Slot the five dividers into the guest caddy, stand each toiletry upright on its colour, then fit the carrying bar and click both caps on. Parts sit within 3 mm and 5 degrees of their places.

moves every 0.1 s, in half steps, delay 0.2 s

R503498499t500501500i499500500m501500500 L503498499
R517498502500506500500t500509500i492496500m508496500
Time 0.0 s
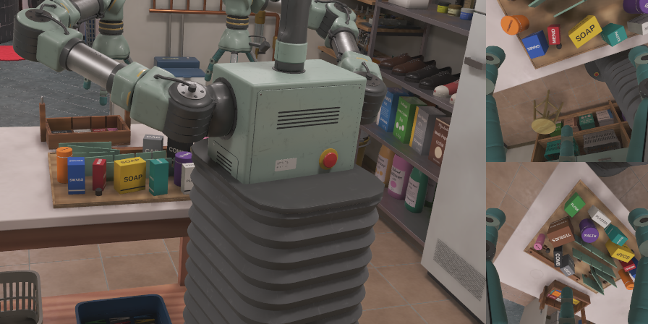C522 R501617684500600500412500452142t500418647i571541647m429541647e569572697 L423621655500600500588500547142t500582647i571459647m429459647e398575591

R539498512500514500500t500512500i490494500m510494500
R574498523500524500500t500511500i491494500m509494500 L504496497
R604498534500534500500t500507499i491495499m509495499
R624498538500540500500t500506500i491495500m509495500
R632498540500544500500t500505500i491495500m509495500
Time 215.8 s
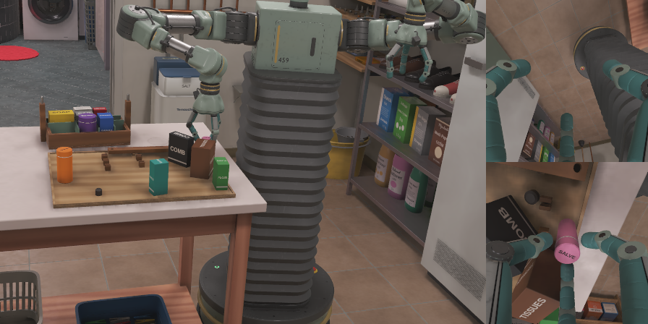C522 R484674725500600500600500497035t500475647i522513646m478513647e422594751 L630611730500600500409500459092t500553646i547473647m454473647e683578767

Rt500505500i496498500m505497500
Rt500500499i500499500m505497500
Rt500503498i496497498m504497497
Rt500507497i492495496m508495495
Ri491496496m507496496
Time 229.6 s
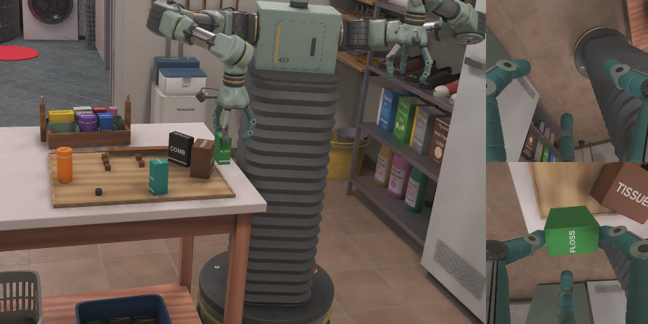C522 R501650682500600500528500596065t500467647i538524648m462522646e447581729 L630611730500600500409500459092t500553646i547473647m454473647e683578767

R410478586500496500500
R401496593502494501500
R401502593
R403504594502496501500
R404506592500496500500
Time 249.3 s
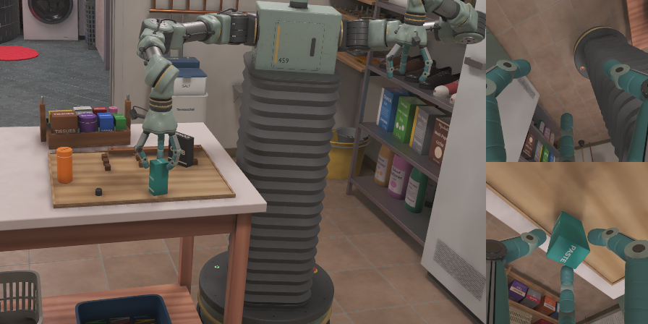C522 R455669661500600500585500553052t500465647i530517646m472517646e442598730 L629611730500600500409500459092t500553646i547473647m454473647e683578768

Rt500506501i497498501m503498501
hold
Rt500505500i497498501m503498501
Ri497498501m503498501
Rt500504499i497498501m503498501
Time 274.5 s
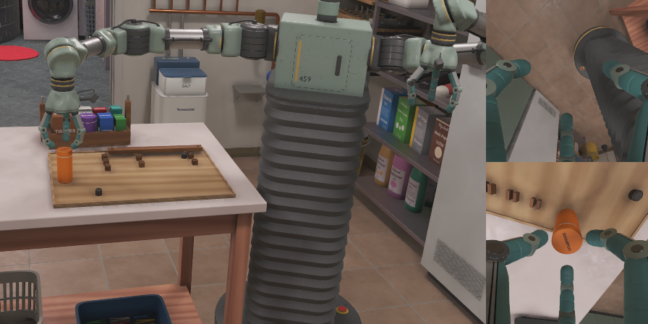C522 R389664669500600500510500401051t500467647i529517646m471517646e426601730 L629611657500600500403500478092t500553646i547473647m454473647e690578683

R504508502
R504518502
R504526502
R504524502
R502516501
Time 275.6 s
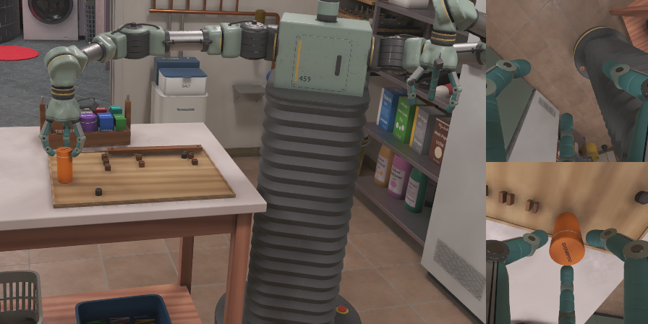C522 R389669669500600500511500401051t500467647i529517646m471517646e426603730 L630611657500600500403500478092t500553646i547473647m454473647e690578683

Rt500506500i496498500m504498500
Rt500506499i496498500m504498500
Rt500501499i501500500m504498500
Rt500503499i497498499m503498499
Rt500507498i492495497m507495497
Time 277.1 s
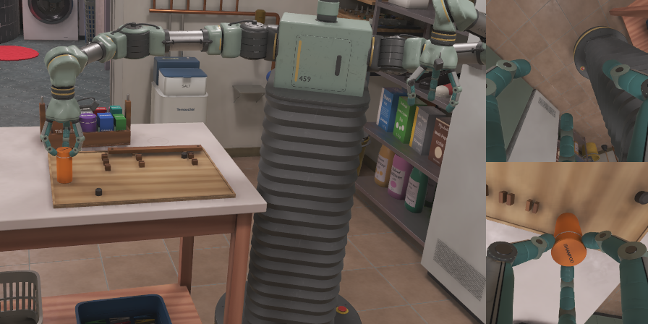C522 R389668669500600500511500401037t500475646i524514646m476514646e426603730 L629611657500600500403500478092t500553646i547473647m454473647e690578683

R519416555t500508497i490494496m509494496
R530428586500504500500t500509497i489494496m510493496
R536448607i489493495
R540466622500504500500
R538474626501504498500
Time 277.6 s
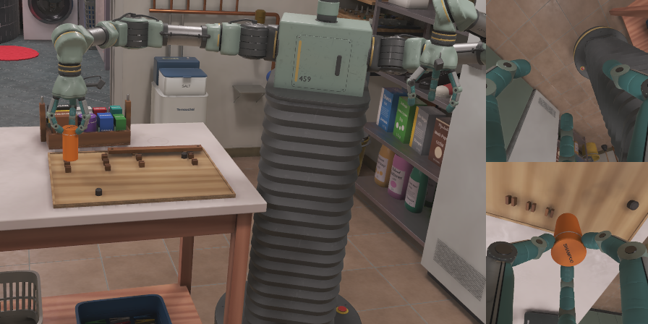C522 R393654682499600500509500400037t500476646i524514646m476514646e423599747 L630611657500600500403500477092t500553646i547473647m454473647e690578683

R534476629501504498500
R530476629501504498500
R525476628e525516612
R520476630501504498500e529516608
R514476632500504500500
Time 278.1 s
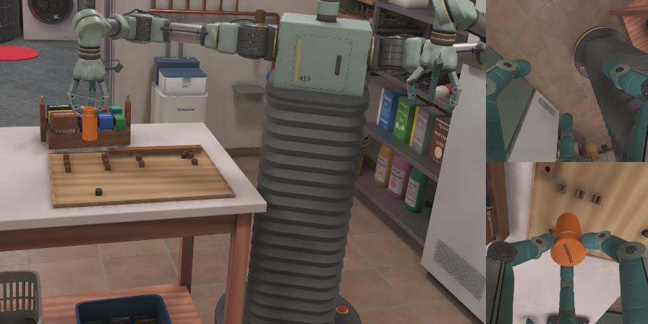C522 R400649710500600500506500400037t500475647i523514646m476514646e426601776 L629611657500600500403500477092t500553646i547473647m454473647e690578683

R507476633502506501500
R499476631
R490476630503504499500
R484476629501504498500e545486578
R479476629500504500500
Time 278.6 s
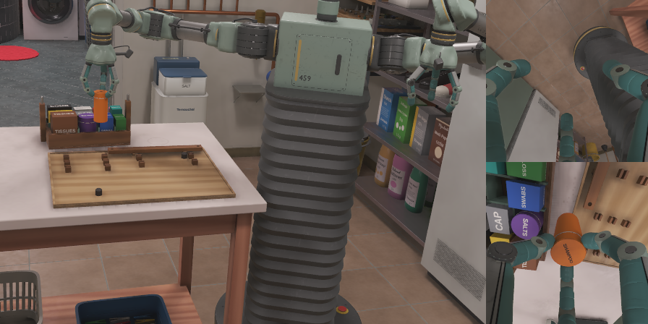C522 R400644739500600500503500400037t500475647i523514646m476514646e435601799 L630611658500600500403500477092t500553646i547473647m454473647e690578683

R479478627500504500500
R480480620500504500500
R487498590
R492516554
R498520521
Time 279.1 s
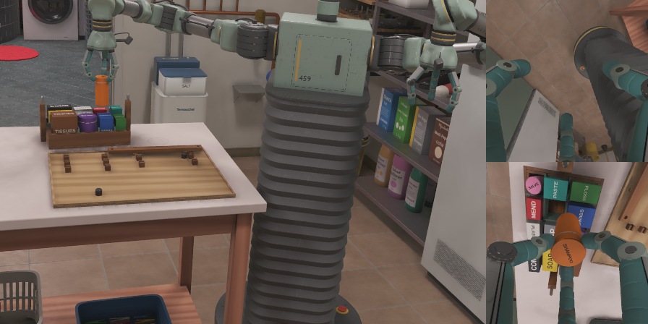C522 R396641766500600500499500400037t500475647i523514646m476514646e445598813 L630611658500600500403500477092t500553646i547473647m454473647e690578683

hold
R501500503
hold
hold
R504514505501502503500
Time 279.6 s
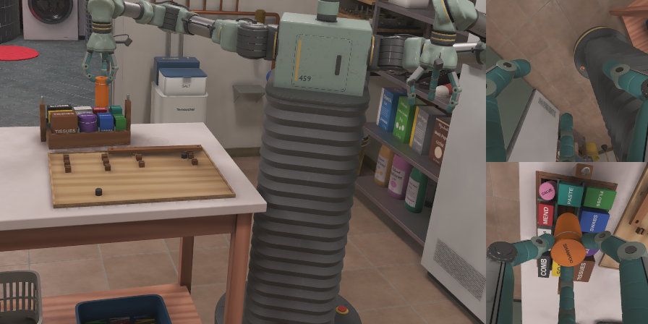C522 R395644768500600500500500400037t500475647i523514646m476514646e446599815 L629611657500600500403500478092t500553646i547473647m454473647e689578683

R503532506e506532505
R504552505499502502500
R503558504i490493496m511495496
R502552501
R501544503
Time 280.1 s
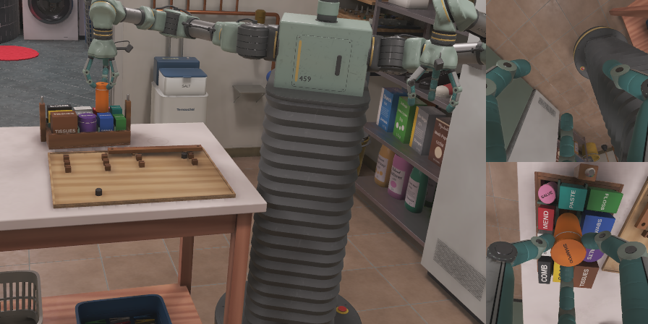C522 R395652769499600500498500400037t500475647i523514646m476514646e447605816 L630611657500600500403500477092t500553646i547473647m454473647e689578683

R503548504
R504558502
R504562502e509544500
R502554501e506542497
R502534501
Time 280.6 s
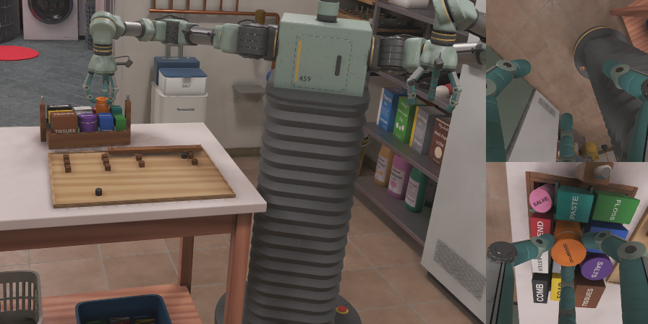C522 R395664769499600500498500400037t500475647i524514646m477514646e448613816 L630611657500600500403500477092t500553646i547473647m454473647e689578683

hold
hold
Rm510493496
hold
Rt500506498i492495497m508495497
Rt500502499i497498499m503499499
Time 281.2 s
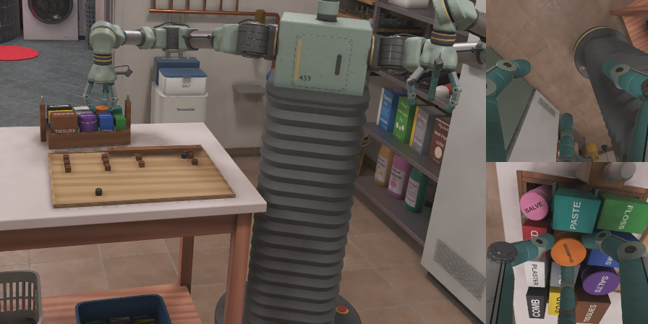C522 R395669769499600500498500400037t500475647i524514646m477514646e448616815 L630611657500600500403500478092t500553646i547473647m454473647e690578683

Rt500499500i501500500m500501500
Rt500498500i502501500m498501500
Rt500497500i503502500m497502500
R503486504t500497500i503502500m497502500
R503476504
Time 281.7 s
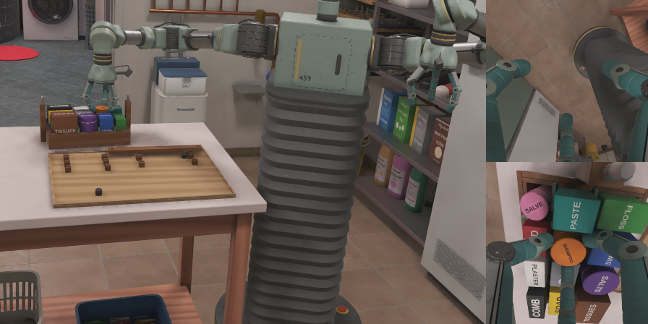C522 R395669769499600500498500400042t500473647i526515646m474515646e448616815 L630611657500600500403500477092t500553646i547473647m454473647e690578683

R502468501m501500500
R502468501t500498500m501499500
R502476501i499500500
Rm499500500
hold
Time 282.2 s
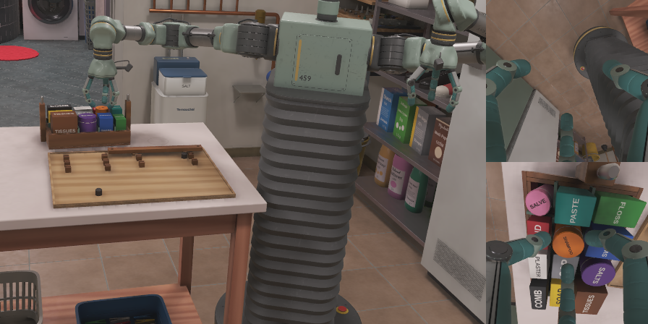C522 R395664769499600500498500400046t500469647i528516646m474516646e448613816 L630611657500600500403500477092t500553646i547473647m454473647e690578683

hold
hold
R502498501
hold
R500500500
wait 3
R508484493499498502500t500496500i504502500m497501500
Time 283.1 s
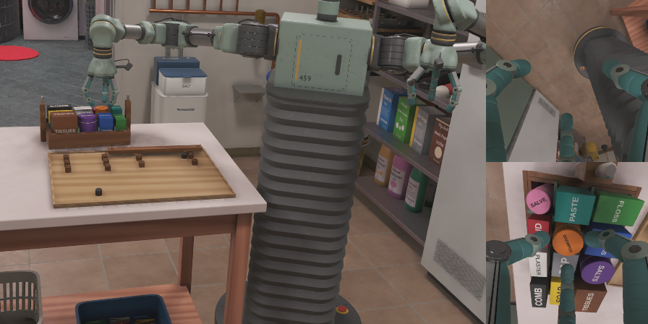C522 R395664769499600500498500400047t500469647i527516646m473516646e448613815 L630611657500600500403500478092t500553646i547473647m454473647e690578683

R518476478499496502500t500495500m496502500
R536484449500490500500
R553502424501486498500
R568516409501484498500e482524475
R575522409501484498500
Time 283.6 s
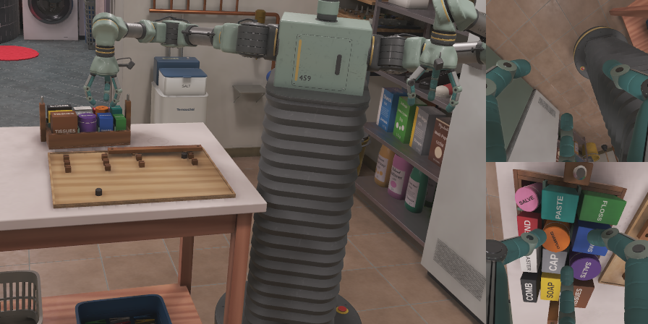C522 R400662761499600500503500400055t500464647i531518646m469518646e446612814 L630611658500600500403500477092t500553646i547473647m454473647e690578683

R581524414500482500500
R589524420498482499500
R599522432498482499500e488526476
R607522443499482497500e490528477
R613522458501482498500e493528483
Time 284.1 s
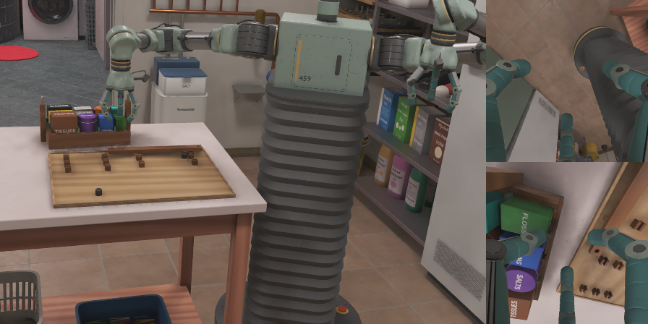C522 R418668742499600500517500401056t500464647i531518646m469518646e443618808 L629611657500600500403500478092t500553646i547473647m454473647e690578683

R614524467498482499500
R604532478498486499500
R588542483498488499500
R555550490
R527550496e499508493
